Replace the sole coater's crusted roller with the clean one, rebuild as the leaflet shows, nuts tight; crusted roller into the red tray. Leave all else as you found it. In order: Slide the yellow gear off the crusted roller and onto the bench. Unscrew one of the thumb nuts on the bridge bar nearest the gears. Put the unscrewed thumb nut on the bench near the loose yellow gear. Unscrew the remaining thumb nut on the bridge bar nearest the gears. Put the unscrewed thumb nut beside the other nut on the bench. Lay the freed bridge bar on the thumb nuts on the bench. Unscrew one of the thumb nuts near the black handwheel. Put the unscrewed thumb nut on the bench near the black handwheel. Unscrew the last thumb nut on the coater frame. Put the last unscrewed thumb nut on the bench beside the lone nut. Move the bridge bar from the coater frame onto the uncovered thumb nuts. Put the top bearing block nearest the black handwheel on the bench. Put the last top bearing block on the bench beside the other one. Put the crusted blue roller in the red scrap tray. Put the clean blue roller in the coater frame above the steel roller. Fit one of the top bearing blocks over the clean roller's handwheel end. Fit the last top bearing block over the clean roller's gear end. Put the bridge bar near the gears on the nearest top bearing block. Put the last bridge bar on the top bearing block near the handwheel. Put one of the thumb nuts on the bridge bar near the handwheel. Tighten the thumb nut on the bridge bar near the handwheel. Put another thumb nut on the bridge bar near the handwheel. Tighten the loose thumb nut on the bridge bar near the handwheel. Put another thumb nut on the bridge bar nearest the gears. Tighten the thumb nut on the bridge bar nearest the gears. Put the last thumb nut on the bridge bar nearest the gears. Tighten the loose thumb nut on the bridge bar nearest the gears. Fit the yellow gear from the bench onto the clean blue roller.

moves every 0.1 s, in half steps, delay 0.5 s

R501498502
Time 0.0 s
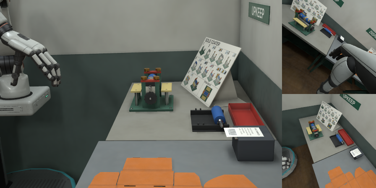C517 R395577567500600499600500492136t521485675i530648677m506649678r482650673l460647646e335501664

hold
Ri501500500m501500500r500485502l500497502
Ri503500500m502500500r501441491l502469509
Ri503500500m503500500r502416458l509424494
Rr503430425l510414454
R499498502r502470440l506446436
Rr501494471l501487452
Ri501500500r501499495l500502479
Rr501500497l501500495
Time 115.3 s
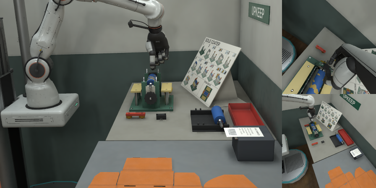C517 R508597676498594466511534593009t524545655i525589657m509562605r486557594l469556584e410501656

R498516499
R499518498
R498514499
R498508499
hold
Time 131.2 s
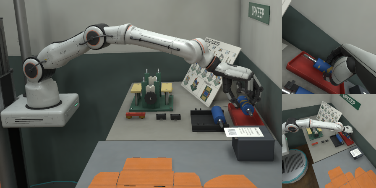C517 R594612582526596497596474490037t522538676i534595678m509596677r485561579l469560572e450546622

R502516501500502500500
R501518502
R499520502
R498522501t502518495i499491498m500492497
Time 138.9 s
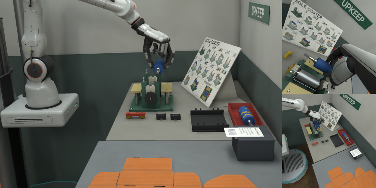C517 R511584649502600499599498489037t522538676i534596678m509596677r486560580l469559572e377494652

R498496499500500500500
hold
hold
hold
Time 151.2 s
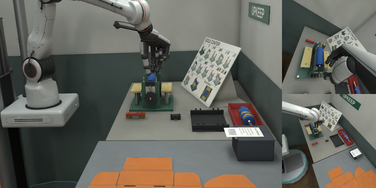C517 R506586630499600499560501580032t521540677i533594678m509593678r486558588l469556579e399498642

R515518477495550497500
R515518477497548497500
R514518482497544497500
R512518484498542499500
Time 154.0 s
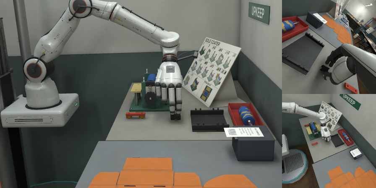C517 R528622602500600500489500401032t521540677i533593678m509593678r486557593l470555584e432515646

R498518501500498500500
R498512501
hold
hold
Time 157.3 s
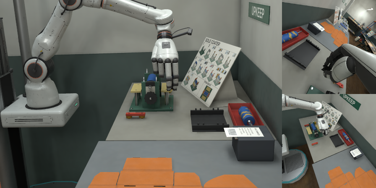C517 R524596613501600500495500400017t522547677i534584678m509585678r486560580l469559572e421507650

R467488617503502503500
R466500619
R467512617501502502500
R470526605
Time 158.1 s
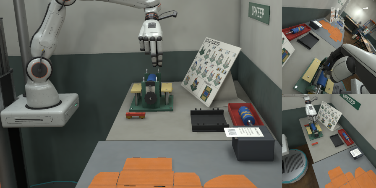C517 R512583661501600500491500400017t522547677i534584678m509585678r486560580l469559572e411502663

hold
hold
hold
hold
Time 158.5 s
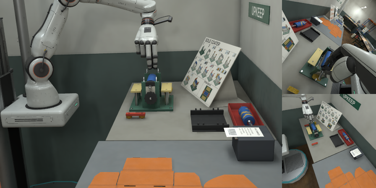C517 R507590677501600499490499400017t522547677i534584678m509585678r486560580l469559572e413504669

hold
R497498497
R497498495
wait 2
R498498499500502500500
hold
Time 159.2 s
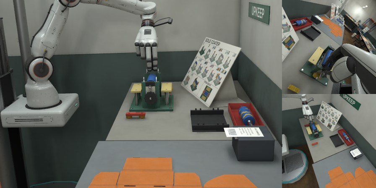C517 R507592677500600500490500400017t522547677i534584678m509585678r486560580l469559572e413504670

R499502498501502502500
R499510498499506502500
R499516498497506503500t500506499i499496499m500497499
R499518498t500499500i500499500m500499500
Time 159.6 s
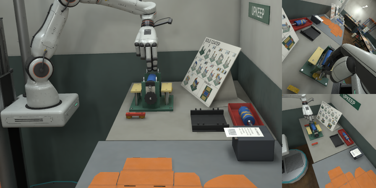C517 R507592677500600500490501400017t522547677i534584678m509585678r486560580l469559572e413504669

R498510499i500501500m500501500
R497504497t500499500i500502500m500502500
Rt500499500i500503500m500503500
R498498499t500498500i500503500m500503500
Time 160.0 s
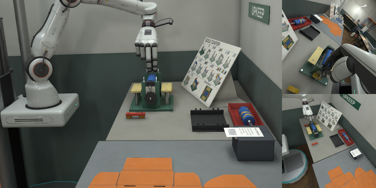C517 R507593677499600500487500401017t522547677i534584678m509585678r486560580l469559572e415505670

Rt500496500i500504500m500504500
Rt500498500
Ri500504500
R497496497
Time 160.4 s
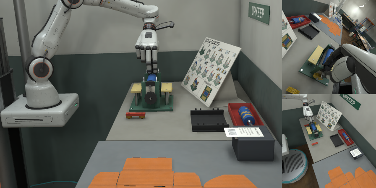C517 R507596677498600499486499401020t521544677i534586678m509586678r486560580l469559572e416506671

R497484497
R496470501502496499500t500498500i500507501m500502500r500499502l500499502
R490458517502476499500t500492500i500510500m500508500r500499505l500499504
R481454536500452500500t500487500i500513500m500513500r500499505l500498504
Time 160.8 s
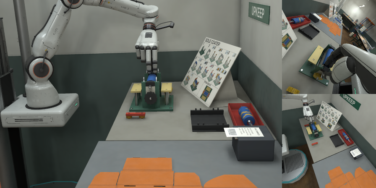C517 R507596677498600499486499401027t521541677i533588678m509591678r486560580l469559572e416506671

R471464560499434498500t500484500i500514500m500516500r500498509l501498508
R465482576501424498500t500483500i500515500m500517500l501499505
R463512578502422499500t500482500i500516500m500517500r500499506l501500504
R467540571502420499500t500484500i500515500m500515500r500500503l501500502
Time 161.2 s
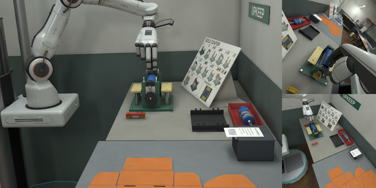C517 R507592677498600500490500401031t521541677i533594678m509592678r486559581l469558573e415506670

R472564557502420499500r500500503l500500502
R477578544504420499500l500500502
R484588531506420498500l500499502
R487588520506424498500
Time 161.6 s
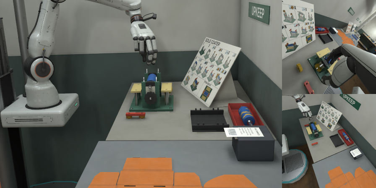C517 R501586692499600499541499409070t521521677i534613678m509613678r486557590l469556581e400499668

R490584509504430499500
R493576504504438499500
R496556499506460498500
R499536496506480498500
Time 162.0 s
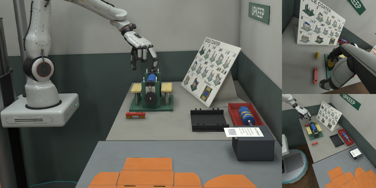C517 R496601704499600498586499449095t521508677i534625678m509624678r486557594l469556583e389496663

R499516496
hold
hold
R499498498
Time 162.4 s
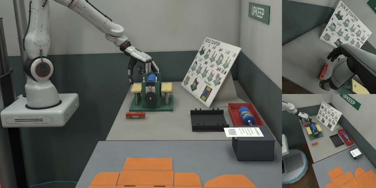C517 R495619706500600498600500496095t521508677i534625678m509625678r486557594l469555584e388495661

hold
hold
R501498498
hold
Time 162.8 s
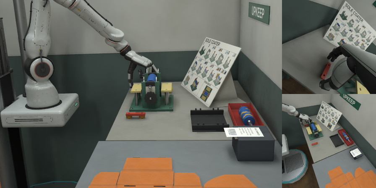C517 R494622706500600500600500501095t521508677i534625678m509625678r486557594l469555584e389496661

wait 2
R500510500
R498522501
R498524499
R499520498
R499512498
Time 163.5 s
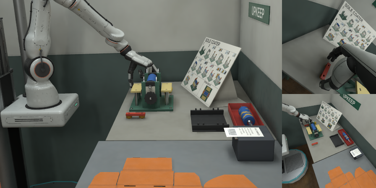C517 R495622706500600500600500501095t521508677i534625678m509625678r486557594l469555584e389496661

hold
hold
Rt500501500i500499500m500497500
Rt500507500i500493500m500492500
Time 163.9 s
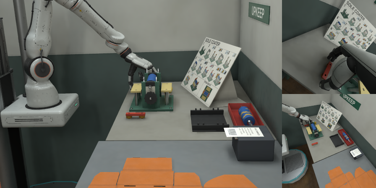C517 R495626706500600500600500501095t521508677i534625678m509625678r486557594l469555584e392496662

Rt500510500i500489500m500488500
Rt500510500i500489500m500488500
Rt500509500i500489500m500501500
Rt500502500i500501500m500498499r500500499
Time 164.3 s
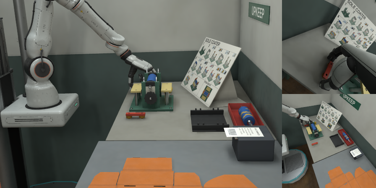C517 R495628706500600500600500501095t521508677i534625678m509625678r486557594l469555584e393496663

Rt501508499i500501499m500495498r500500496l501501497
Rt501511499i500500499m500489498l501501496
Rr500500496
Rt500514499i500494500m500487498r500500496l501501496
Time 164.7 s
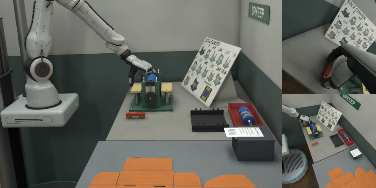C517 R495628706500600500600500501078t521515677i533613678m509616679r486557594l469555584e393496663

Rt499514499m500486498r500500496
Rt499515499i500496500r500501496l501501497
Rr499501496l500501497
R499496498
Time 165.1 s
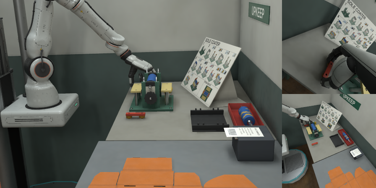C517 R495628706500600500600500501076t522517677i533611678m509617678r486557590l470556581e393496663

R499484498r499501496l500501497
R499464496
R505434486r500501497l500501497
R511410472498500501500
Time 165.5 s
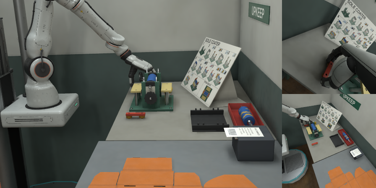C517 R495628706500600500600500501072t522517677i533606678m509616678r486557585l470557577e393496663

R519396454r500502499
R524394442
R529396430
R531402423r499502499
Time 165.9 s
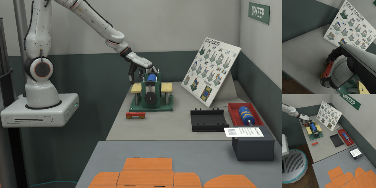C517 R495623706500600500600500501072t522518677i533606678m509617678r486558581l469559574e391496661

R532426419
R532448421
R521488449
R508514477
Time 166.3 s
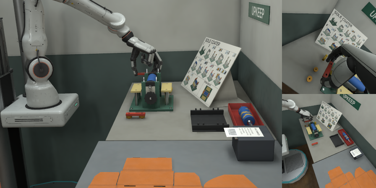C517 R500600696501600499600499501072t522518677i533606678m509617678r486560580l469559572e380494655

R498518494
R498506499
R498500501499498498500
hold
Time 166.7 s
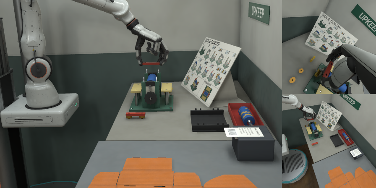C517 R507587679500600500600500501072t522518677i533606678m509617678r485561579l469559572e376494653

R499498498500500500500
hold
hold
R497506497500498500500t498514499
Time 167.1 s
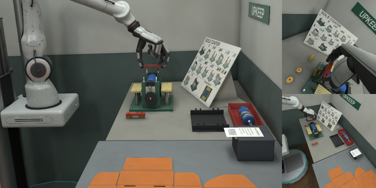C517 R507590678500600499600500501072t522518677i533606678m509617678r485561579l469559572e377494653

R498516494502496499500
R499522496
R498522499t499511499m500489499
R498520499t500504500m500496500
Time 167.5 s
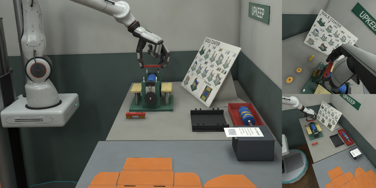C517 R507590678500600499600500501072t522518677i533606678m509617678r485561579l469559572e377494653

R498516499t500499500i500501500m500501500
R498510499t500498500i500502500
Rt500498500i500503500m500502499
Rt500498500i500503500m500502500
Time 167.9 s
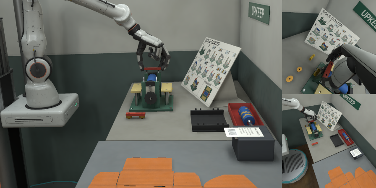C517 R507594678500600500600500503072t521517677i533606678m509617678r485561579l469559572e378494653

Rt500495500i500507500m500505500r500499502l500499502
Rt500492500i500515501m500508500r500500505
Rt500495499m500505499r500499506l501497507
Ri500508500m500501499r501495506l501499504
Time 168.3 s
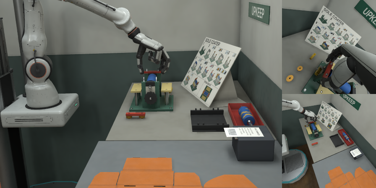C517 R507597678501600500600499503076t521515677i533607678m509619679r485561579l469559572e380494654

Rr501496506l501498507
Rr500501505l501499506
Ri500501500m500499500r500501505
Rr500500503
